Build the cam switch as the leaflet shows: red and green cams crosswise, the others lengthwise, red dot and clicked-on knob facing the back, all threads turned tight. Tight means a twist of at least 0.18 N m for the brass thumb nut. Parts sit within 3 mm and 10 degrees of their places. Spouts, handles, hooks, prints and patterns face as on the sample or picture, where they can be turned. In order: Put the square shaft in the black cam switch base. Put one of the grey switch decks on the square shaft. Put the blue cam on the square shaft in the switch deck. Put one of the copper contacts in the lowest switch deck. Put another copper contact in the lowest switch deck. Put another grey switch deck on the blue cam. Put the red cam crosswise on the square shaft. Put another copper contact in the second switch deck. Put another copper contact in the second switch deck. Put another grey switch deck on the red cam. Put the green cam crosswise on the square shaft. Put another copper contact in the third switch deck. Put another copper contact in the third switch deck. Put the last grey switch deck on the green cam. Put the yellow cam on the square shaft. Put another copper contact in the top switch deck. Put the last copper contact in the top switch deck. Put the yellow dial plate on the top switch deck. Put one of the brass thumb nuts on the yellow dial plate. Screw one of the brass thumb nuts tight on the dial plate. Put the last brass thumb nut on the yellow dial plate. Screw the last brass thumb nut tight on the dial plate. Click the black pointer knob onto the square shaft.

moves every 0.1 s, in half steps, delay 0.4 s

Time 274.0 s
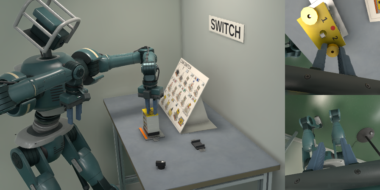C520 R419643568486599509442499419033e378592507 L497664629500600499584499446025e494615704

L500500500500614500500
L500500500500616500500
L500500500499614498500
L500500500499612498500e501494502
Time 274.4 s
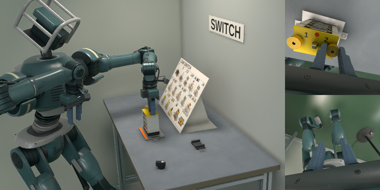C520 R419643568486598509442499419033e378592507 L497664629500600500519500402025e494615704

L500500500500612500500
L500500500500602500500
L500500500500584500500
L501502502500550500500
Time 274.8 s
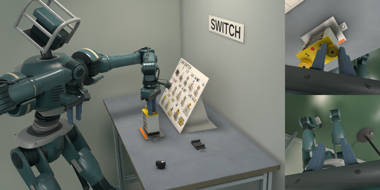C520 R419643568486598509442499419033e378592507 L497664629501600499442500418026e494616704

hold
hold
hold
L500500500500502500510
